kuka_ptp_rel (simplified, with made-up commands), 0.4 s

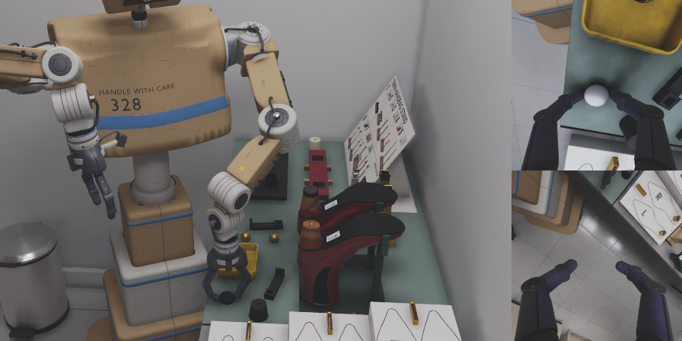R joints 123 27 -106 108 -72 23 158, 386 -169 341, 7 13 -99, 96 26 10, 57, tips 0 -37 146, 0 36 147. L joints 70 1 -107 62 -65 -10 56, 381 97 16, 0 0 -100, 12 99 0, 36, tips 0 26 146, 0 -27 146. Torso joints 544. Base. Camera 1560 -250 1106, -81 29 -51, 33 94 1

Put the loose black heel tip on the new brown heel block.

R: GRIP(56.2)
L: PTP_REL {A1 0.22, A2 0.35, A3 0.41, A4 0.73, A5 -0.53, A6 -0.17, A7 0.79}
L: GRIP(18.3)
L: SET_thumb({thumb_x 0.0, thumb_y -7.5, thumb_z -2.7})
L: SET_index({index_x 0.0, index_y 12.6, index_z -3.6})
